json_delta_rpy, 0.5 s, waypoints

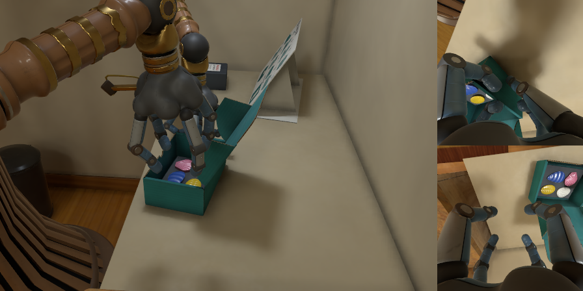R 416 -479 257, 14 -1 -99, 95 27 13, 86, tips 0 -51 180, 55 0 182, 0 55 182, -56 0 182. L 566 -131 47, -2 -20 -98, 39 90 -19, 14, tips 0 0 179, 34 0 132, 0 -34 129, -34 0 132. Base. Camera 251 -1121 689, 30 79 -53, 94 -34 3

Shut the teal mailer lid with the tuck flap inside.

{"right": {"position": {"x": 81.3, "y": 20.2, "z": 58.7}, "rotation": {"roll": 1.5, "pitch": 4.4, "yaw": -1.0}, "grip": 0.43, "thumb": {"thumb_x": 0.0, "thumb_y": -1.3, "thumb_z": -0.5}, "index": {"index_x": -3.9, "index_y": 0.0, "index_z": -2.9}, "middle": {"middle_x": 0.0, "middle_y": -3.8, "middle_z": -2.9}, "ring": {"ring_x": 3.7, "ring_y": 0.0, "ring_z": -3.0}}, "left": {"position": {"x": -9.5, "y": 12.9, "z": 15.3}, "rotation": {"roll": -3.4, "pitch": 4.5, "yaw": -7.3}, "grip": 0.11, "index": {"index_x": 0.0, "index_y": 0.0, "index_z": 0.1}, "middle": {"middle_x": -0.2, "middle_y": -7.6, "middle_z": 19.4}, "ring": {"ring_x": 0.0, "ring_y": -0.2, "ring_z": 0.2}}, "base": {"forward": 0.2, "left": -0.1, "turn_left": 0.0}}
